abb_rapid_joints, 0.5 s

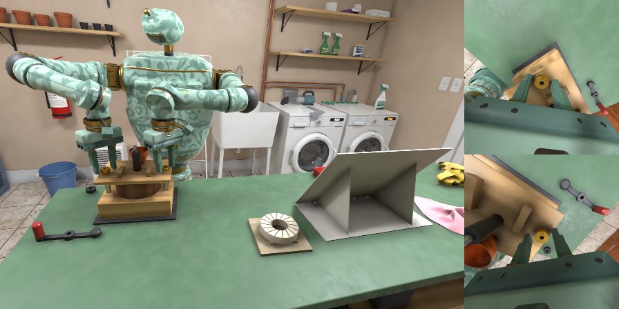R joints 109 36 -106 100 -112 95 -12, 496 -171 156, 0 -1 -100, 70 -71 0, 41. L joints 94 11 -86 84 123 -113 -25, 494 6 157, 0 0 -100, 70 -71 0, 40. Torso joints 313. Base. Camera 1195 81 493, -90 18 -39, 17 98 6
T_ROB_R: MoveAbsJ [109.0,36.4,-106.0,99.7,-111.8,95.5,-12.2], vmax, fine, tool0;
T_ROB_R: g_MoveTo 40.5;
T_ROB_L: MoveAbsJ [94.1,11.1,-85.9,84.4,123.0,-113.3,-25.1], vmax, fine, tool0;
T_ROB_L: g_MoveTo 40.1;
Set_torso [312.9];
Set_base [0.0,0.0,0.0];

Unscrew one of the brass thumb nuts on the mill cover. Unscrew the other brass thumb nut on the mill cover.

T_ROB_R: MoveAbsJ [104.0,37.4,-99.2,99.7,-117.5,100.9,49.7], vmax, fine, tool0;
T_ROB_L: MoveAbsJ [86.6,9.9,-75.8,84.4,121.4,-125.5,-83.5], vmax, fine, tool0;
